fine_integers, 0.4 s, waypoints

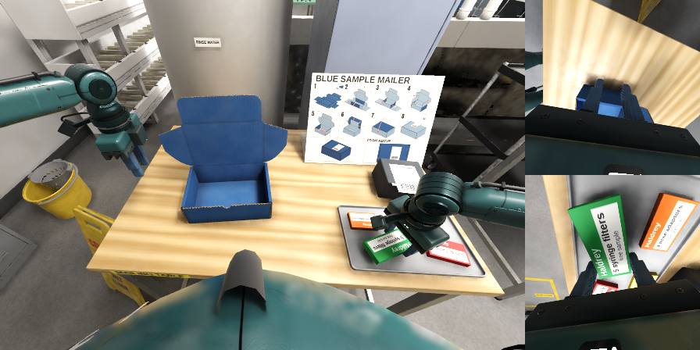R 320 -362 843, 5 -17 -98, 96 27 0, 54. L 508 278 962, -1 0 -100, 100 0 -1, 31. Base. Head -4 47. Camera 108 -6 1335, 68 -5 -73, -7 -100 0
31994,-36236,84281,18084,23854,-1616,5401,50782,27833,96159,-22186,-22218,103,3122,0,0,0,-695,8204

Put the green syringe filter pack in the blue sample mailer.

35583,-28447,87117,15456,25542,-1309,4845,50801,27851,96134,-22185,-22218,109,3122,0,1,0,-675,8196
